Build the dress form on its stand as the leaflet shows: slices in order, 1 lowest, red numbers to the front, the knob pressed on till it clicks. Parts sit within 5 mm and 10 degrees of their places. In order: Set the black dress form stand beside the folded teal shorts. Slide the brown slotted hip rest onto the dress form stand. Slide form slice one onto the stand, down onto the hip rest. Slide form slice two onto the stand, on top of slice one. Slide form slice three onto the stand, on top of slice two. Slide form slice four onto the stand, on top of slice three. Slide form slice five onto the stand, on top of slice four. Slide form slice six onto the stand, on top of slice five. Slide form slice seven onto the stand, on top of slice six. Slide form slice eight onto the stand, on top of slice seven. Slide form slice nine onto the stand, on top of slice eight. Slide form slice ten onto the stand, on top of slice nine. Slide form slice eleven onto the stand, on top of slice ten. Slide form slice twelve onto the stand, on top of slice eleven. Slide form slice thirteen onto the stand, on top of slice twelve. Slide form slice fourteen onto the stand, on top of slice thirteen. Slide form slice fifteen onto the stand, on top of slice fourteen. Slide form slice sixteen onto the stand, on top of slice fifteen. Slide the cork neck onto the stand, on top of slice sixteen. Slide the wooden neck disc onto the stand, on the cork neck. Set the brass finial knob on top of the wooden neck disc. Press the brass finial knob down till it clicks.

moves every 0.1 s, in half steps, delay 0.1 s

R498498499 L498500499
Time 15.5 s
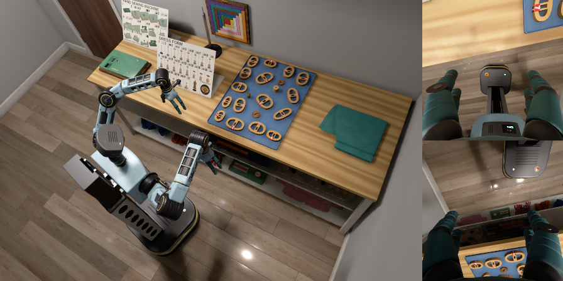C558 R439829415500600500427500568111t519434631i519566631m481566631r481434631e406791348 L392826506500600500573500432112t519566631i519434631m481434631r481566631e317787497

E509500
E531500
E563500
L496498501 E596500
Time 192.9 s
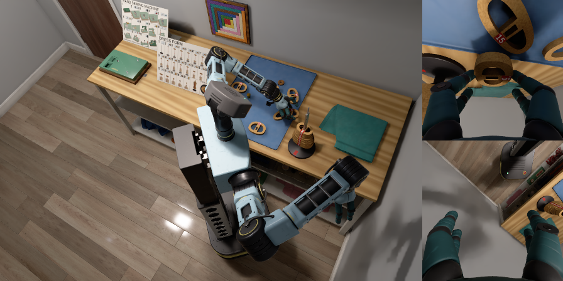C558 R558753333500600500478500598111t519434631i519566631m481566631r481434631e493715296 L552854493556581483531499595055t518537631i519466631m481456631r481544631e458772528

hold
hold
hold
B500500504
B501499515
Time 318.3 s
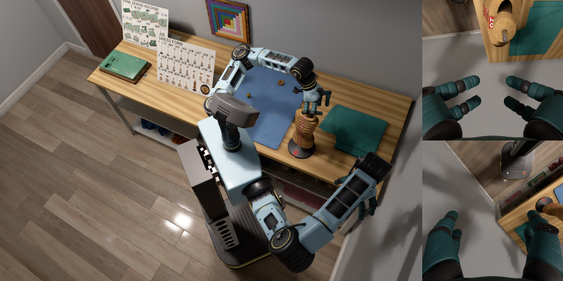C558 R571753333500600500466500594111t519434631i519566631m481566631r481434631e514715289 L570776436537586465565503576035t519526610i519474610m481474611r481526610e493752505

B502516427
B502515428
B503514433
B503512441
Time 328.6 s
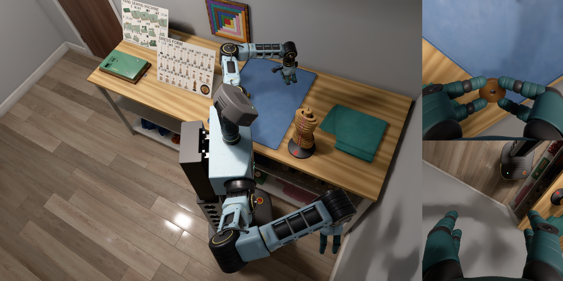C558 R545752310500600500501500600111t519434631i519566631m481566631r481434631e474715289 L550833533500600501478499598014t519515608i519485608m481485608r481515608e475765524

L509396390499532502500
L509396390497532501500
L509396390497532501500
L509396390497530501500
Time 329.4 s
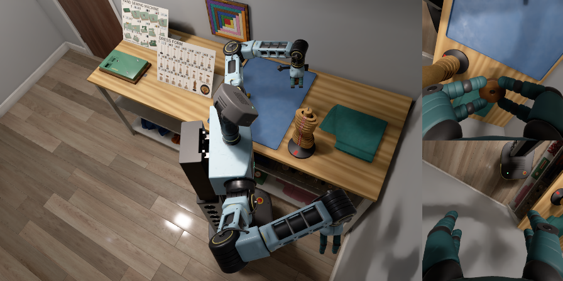C558 R545752310500600500501500600111t519434631i519566631m481566631r481434631e474715289 L554800499501600502511498599014t519515608i519485608m481485608r481515608e482763524

L509396390499532502500
L509396390496530503500
L510398388496530503500e599452469
L509410381497532501500
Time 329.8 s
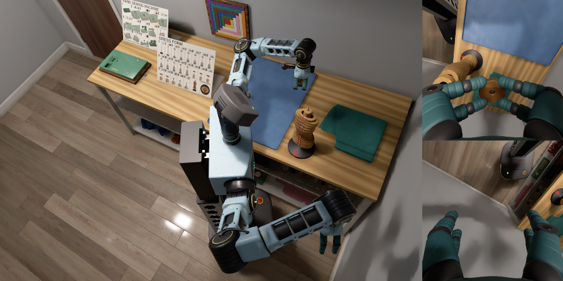C558 R545752310500600500501500600111t519434631i519566631m481566631r481434631e474715289 L556783482501600501528499596014t519515608i519485608m481485608r481515608e496759522

L510428375499532502500
L509456372499530502500
L510482375499528502500e580458449
L508498396497522501500e558462456
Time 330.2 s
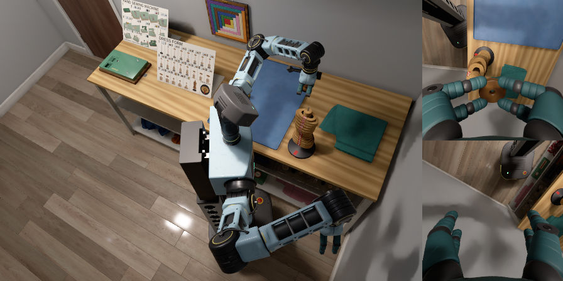C558 R545753310500600500501500600111t519434631i519566631m481566631r481434631e474715289 L558773463500600502543498590014t519515608i519485608m481485608r481515608e511751516

L505504420497516501500e541468465
L502504452e524484479
Li500507496r500491494
L497502492
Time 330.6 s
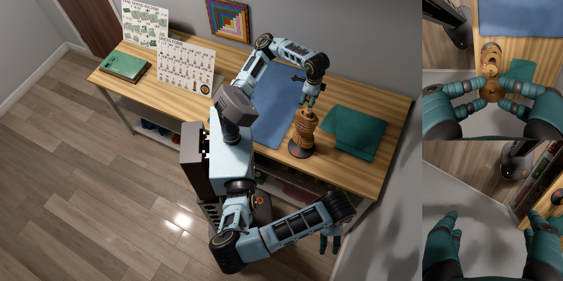C558 R545753310500600500501500600111t519434631i519566631m481566631r481434631e473715289 L559773450500600501551499586014t519515608i519485608m481485608r481515608e519746510

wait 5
L497500501
hold
hold
L496516503
L496534503
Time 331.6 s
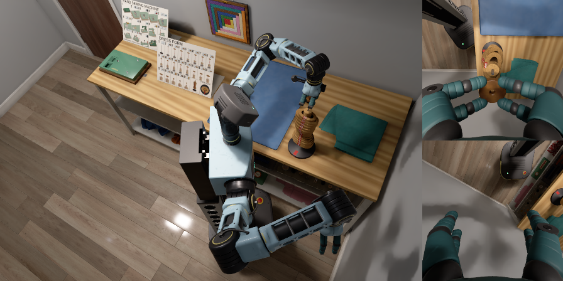C558 R545753310500600500501500600111t519434631i519566631m481566631r481434631e473715289 L559774450500600501551500586014t519515608i519484608m481484608r481515608e520746509

L496548503
L496552503502502501500
L496548503
L497542501
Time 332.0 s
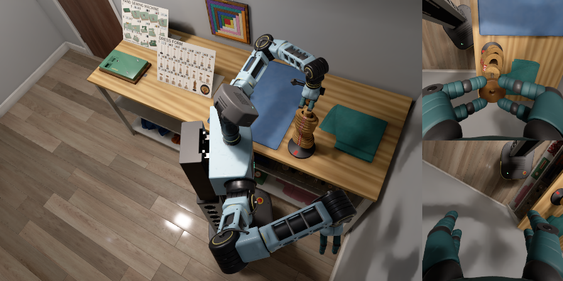C558 R545753310500600500501500600111t519434631i519566631m481566631r481434631e474715289 L559780450500600501551499586014t519515608i519484608m481484608r481515608e519748511

L497532501
L497526501
L497522501
L497520501
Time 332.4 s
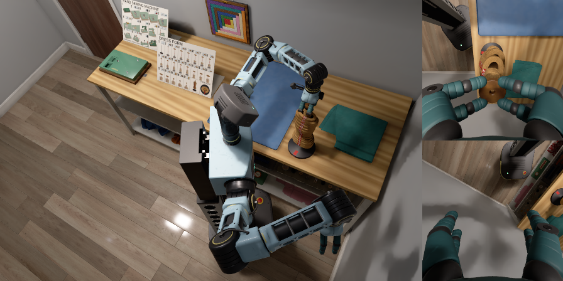C558 R545753310500600500501500600111t519434631i519566631m481566631r481434631e474715289 L559786450499600501552499586014t519515608i519484608m481484608r481515608e519751511

L497514501
hold
hold
hold
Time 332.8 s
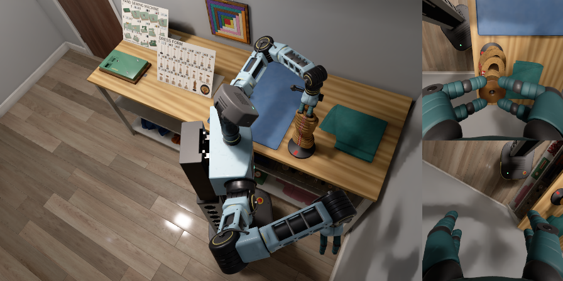C558 R545753310500600500501500600111t519434631i519566631m481566631r481434631e473715289 L559789450499600501552499586014t519514608i519484608m481484608r481515608e519752512

L497512501501498498500
L497524501
L497524501
hold
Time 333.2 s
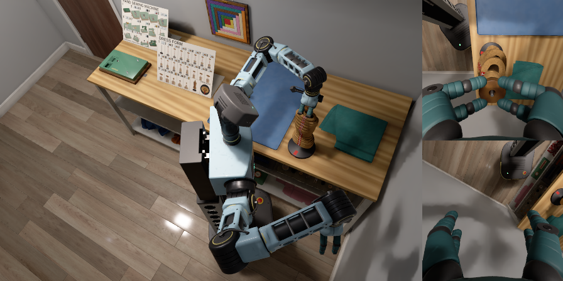C558 R545753310500600500501500600111t519434631i519566631m481566631r481434631e473715289 L559791450500600502551498586014t519514608i519484608m481484608r481515608e518752512

hold
hold
hold
Lt500496498m500507496r500492494
Lt500502507i500502505m500502505r500497504
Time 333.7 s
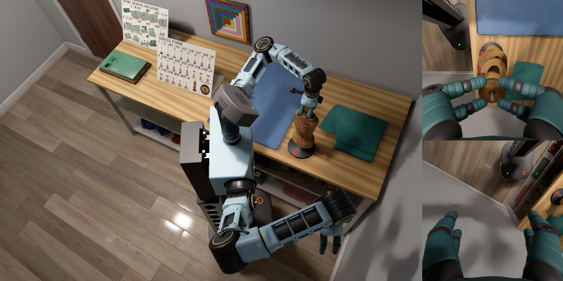C558 R545753310500600500501500600111t519434631i519566631m481566631r481434631e473715289 L559792450500600502551498586014t519514608i519484608m481485608r481515608e518753512

Lt500517519i500485519m500485519r500514519
Lt500536523i500463523m500463523r500537524
Lt500544516i500453517m500453517r500548518
Lt500535505r500538507
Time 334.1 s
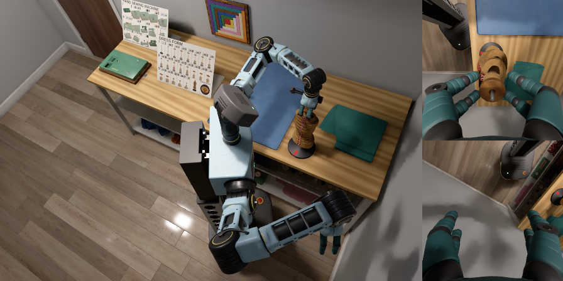C558 R545753310500600500501500600111t519434631i519566631m481566631r481434631e473715289 L559792450500600502551498586060t519540630i519463629m481463629r481535629e518753512

hold
Li500492498m500492498r500509498
Lm500497499
L497494501t500494499i500504499m500505499r500495499
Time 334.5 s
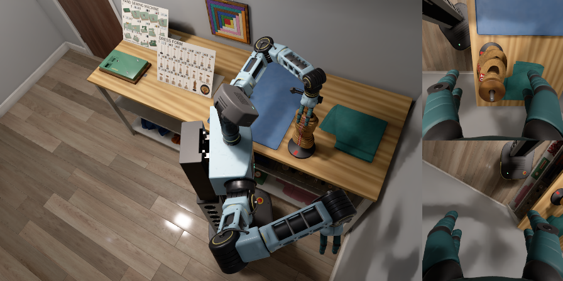C558 R545753310500600500501500600111t519434631i519566631m481566631r481434631e474715289 L559792450500600502551498586112t519566631i519435632m481435631r481565632e518753512

L497476501t500488500i500512500m500512500r500489500
L497452501t500488500i500512500m500512500r500488500
L494426508500498500500t500488500i500511500m500512500r500489500
L485412521t500488500i500511500m500511500r500489500
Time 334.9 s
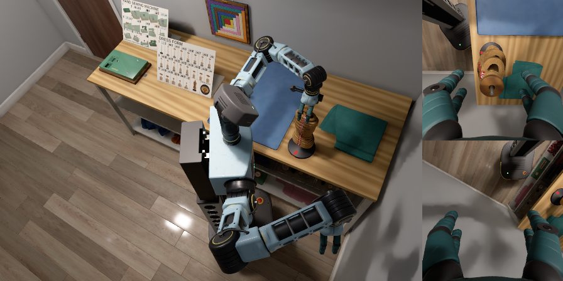C558 R545753310500600500501500600111t519434631i519566631m481566631r481434631e473715289 L559788451500600502551498586092t519554631i519446631m481446631r481555632e519752512

L465426552500494500500t500488500i500511500m500512500r500489500
L444450584500490500500t500488500i500511500m500511500r500489500
L429478608500488500500t500488500i500511500m500511500r500489500
L421500619500486500500t500488500i500511500m500512500r500489500
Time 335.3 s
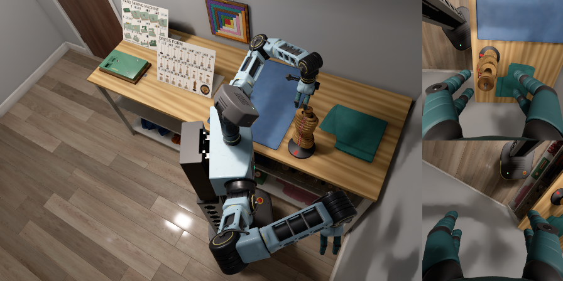C558 R545753310500600500501500600111t519434631i519566631m481566631r481434631e473715289 L554777459500600501548499588065t519539631i519458631m481459631r481542632e514750514

L421522619499486502500t500488500i500511500m500512500r500489500
L424540614501486503500t500495500i500512500m500512500r500489500
L428562607501484503500t500495500i500505500m500505500r500495500
Re500500500 L434578599502484501500i500506500m500505500r500494500e360564510
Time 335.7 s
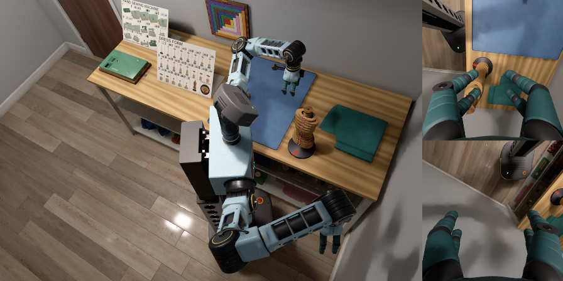C558 R545752310500600500501500600111t519434631i519566631m481566631r481434631e474715289 L542780478500600500541499591041t519528631i519470632m481472631r481530632e493758523

L438590592502484501500t500497499i500504499m500504499r500496499e360560496
L440598586502484501500t500493498i500511497m500511497r500489497e361542483
L441602585502484501500t500499500i500502500m500501500r500498500e358512470
L441602585502484501500t500501500e361490461
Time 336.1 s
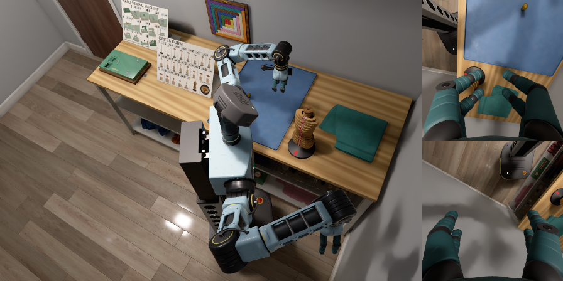C558 R545752310500600500501500600111t519434631i519566631m481566631r481434631e474715289 L532795493500600500532500595029t519522630i519477630m481479630r481523630e471767523

L440600586502484501500t500503501i500497501e375486454
L440600586502484501500e394494453
L440602586503484499500e414498452
L443604585503484499500e426502456
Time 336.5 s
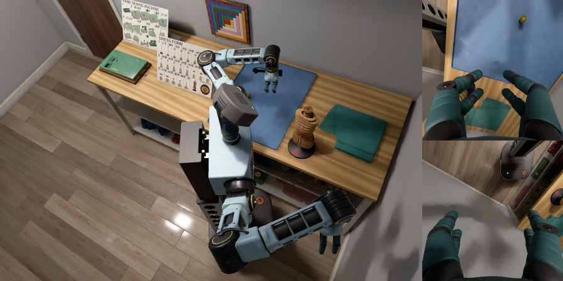C558 R545752310500600500501500600111t519434631i519566631m481566631r481434631e474715289 L523811506500600500524500597033t519525631i519475631m481476631r481525631e450766516

L443602585501484498500
L444604584500484500500
L444604584500484500500
L443604585502484501500e480508483
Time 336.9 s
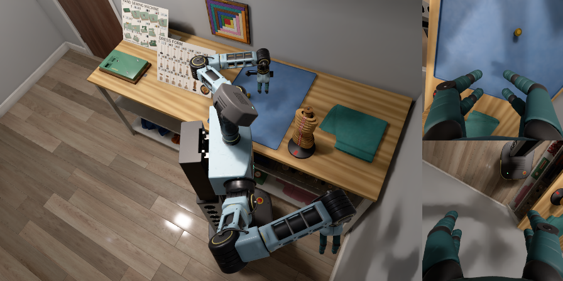C558 R545752310500600500501500600111t519434631i519566631m481566631r481434631e474715289 L515828520500600499515501599033t519525631i519475631m481475631r481525631e440766510

L443604585503486499500e482510486
L444602584503486499500e493520492
L447598578503486499500
L452592572502486501500
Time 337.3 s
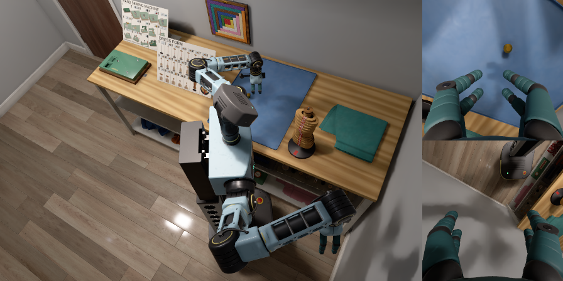C558 R545752310500600500501500600111t519434631i519566631m481566631r481434631e474715289 L506844533500600499507501600033t519525631i519475631m481475631r481525631e437768508

L462576557502490501500
L472558542
L483534525503496499500
hold
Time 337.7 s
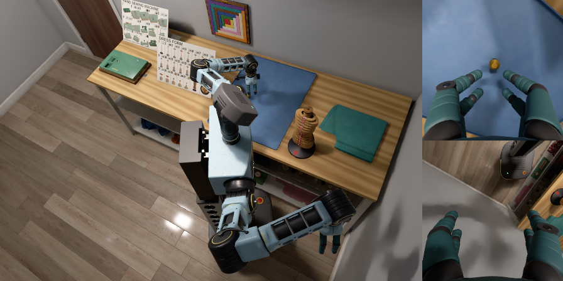C558 R545752310500600500501500600111t519434631i519566631m481566631r481434631e474714289 L500856542500600499502501600033t519525631i519475631m481475631r481525631e439770509

L496506503
hold
L500500500500500500500
hold
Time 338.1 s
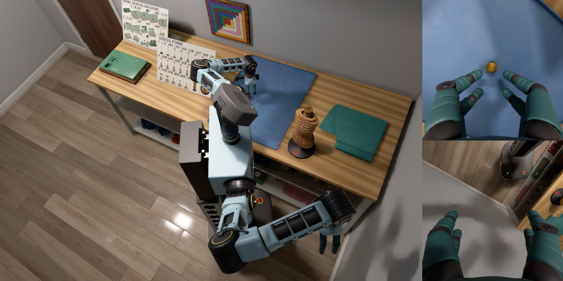C558 R545752310500600500501500600111t519434631i519566631m481566631r481434631e474714289 L499858543500600500501500600033t519525631i519475631m481475631r481525631e439770509

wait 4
L501498498
hold
hold
hold
L500516496
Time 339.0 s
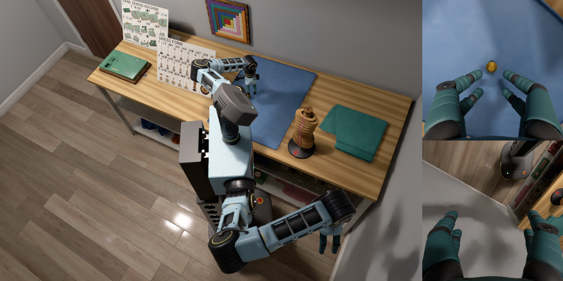C558 R545752310500600500501500600111t519434631i519566631m481566631r481434631e474714289 L499858543500600500501500600033t519525631i519475631m481475631r481525631e439770509

L501532494e507516504
L500544496
L499548497
L499544497
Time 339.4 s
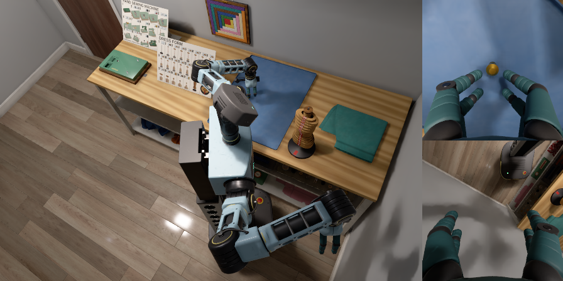C558 R545752310500600500501500600111t519434631i519566631m481566631r481434631e474715289 L499863543500600500501500600033t519525631i519475631m481475631r481525631e440772509

L499538497
L499526497
hold
hold
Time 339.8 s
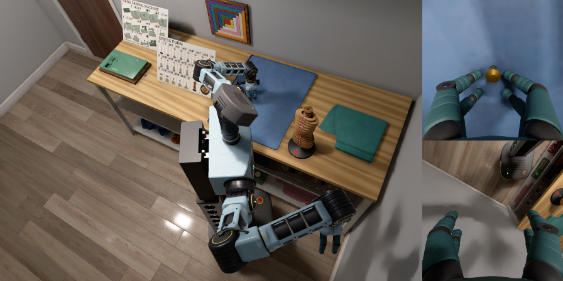C558 R545752310500600500501500600111t519434631i519566631m481566631r481434631e474715289 L500869543500600500501500600033t519525631i519475631m481475631r481525631e442774511

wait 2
Lt500489500i500510501
hold
Li500511501
Li500509499
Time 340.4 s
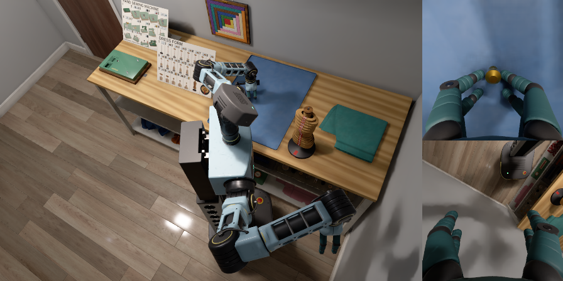C558 R545752310500600500501500600111t519434631i519566631m481566631r481434631e474715289 L500869543500600500501500600020t519517631i519481632m481475631r481525631e443774511

Lt500498500i500511498
Lt500496499i500514496
Lt500494499
Lt500491497
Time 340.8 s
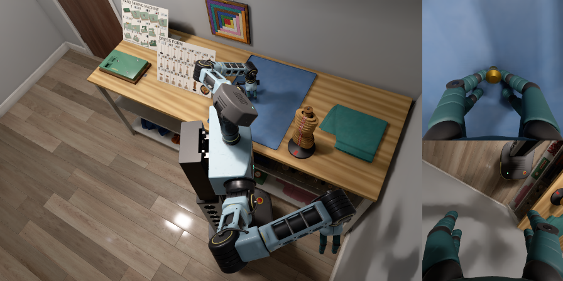C558 R545752310500600500501500600111t519434631i519566631m481566631r481434631e474715289 L500869543500600500501500600013t519517632i519487632m481475631r481525631e443774511

Lt499488496
Lt499487495
hold
hold
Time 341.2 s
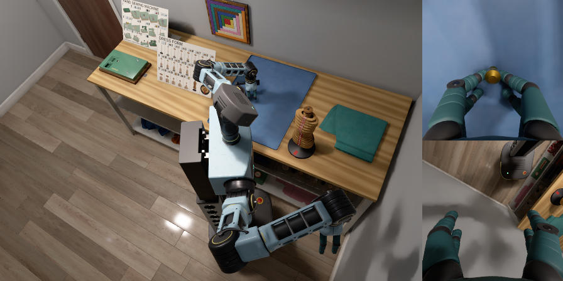C558 R545752310500600500501500600111t519434631i519566631m481566631r481434631e474715289 L500869543500600500501500600013t518514631i519485633m481475631r481525631e443774511

L500476500
L501450498e481490488
L506420488500504500500
L515402474500506500500
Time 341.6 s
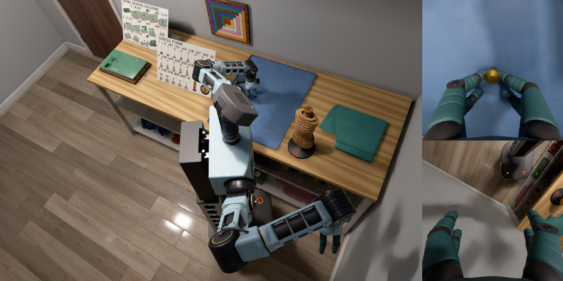C558 R545752310500600500501500600111t519434631i519566631m481566631r481434631e474715289 L500865543500600500501500600012t518514631i519485633m481475631r481525631e442773510

L530396450500512500500e481474488
L544396431500516500500e487478491
L552400415500520500500e493480496
L558402408500520500500e504484505
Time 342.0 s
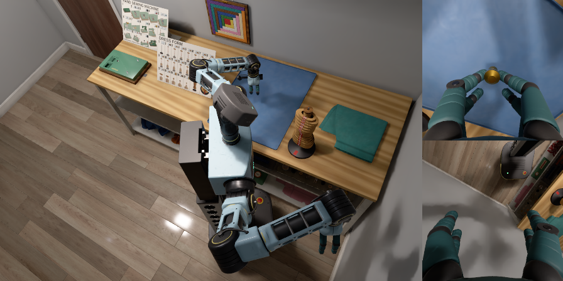C558 R545752310500600500501500600111t519434631i519566631m481566631r481434631e474715289 L505848535500600500507500600012t518514631i519485633m481475631r481525631e438769508

L559404407499522502500e510490512
L559404407499522502500
L557404406497522501500
L557404406498522499500
